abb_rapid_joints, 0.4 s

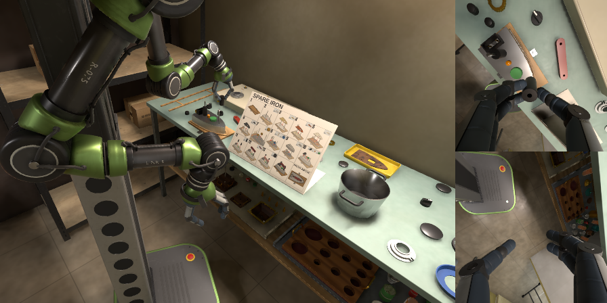R joints -3 -48 130 0 -104 1, 161 -217 152, 31 1 -95, 95 4 31, 49, tips 0 -34 146, 12 32 147, -12 32 147. L joints 47 1 101 34 -81 120, 416 487 187, 0 0 -100, 97 -24 0, 14, tips 0 16 145, 12 -15 146, -12 -15 146. Torso joints 827. Base. Camera 13 -731 775, 28 76 -59, 95 -31 4
T_ROB_R: MoveAbsJ [-3.0,-48.2,130.2,0.2,-104.2,0.8], vmax, fine, tool0;
T_ROB_R: g_MoveTo 49.3;
T_ROB_R: Set_thumb [0.0,-33.9,145.8];
T_ROB_R: Set_index [11.5,32.5,146.7];
T_ROB_R: Set_middle [-11.5,32.5,146.7];
T_ROB_L: MoveAbsJ [46.6,1.0,101.2,34.4,-81.3,120.5], vmax, fine, tool0;
T_ROB_L: g_MoveTo 13.7;
T_ROB_L: Set_thumb [0.0,15.9,144.9];
T_ROB_L: Set_index [11.5,-15.3,146.1];
T_ROB_L: Set_middle [-11.5,-14.6,146.4];
Set_torso [827.0];
Set_base [0.0,0.0,0.0];

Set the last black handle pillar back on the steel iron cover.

T_ROB_R: MoveAbsJ [-3.1,-48.1,130.2,0.2,-104.2,0.9], vmax, fine, tool0;
T_ROB_R: g_MoveTo 49.5;
T_ROB_R: Set_thumb [0.0,-34.2,145.9];
T_ROB_R: Set_index [11.5,32.8,146.7];
T_ROB_R: Set_middle [-11.5,32.8,146.7];
T_ROB_L: MoveAbsJ [45.8,-4.2,110.7,38.2,-92.1,113.7], vmax, fine, tool0;
T_ROB_L: g_MoveTo 0.6;
T_ROB_L: Set_thumb [0.0,9.0,142.6];
T_ROB_L: Set_index [11.5,-10.2,143.7];
T_ROB_L: Set_middle [-11.5,-8.0,144.3];
Set_base [0.0,0.1,0.0];
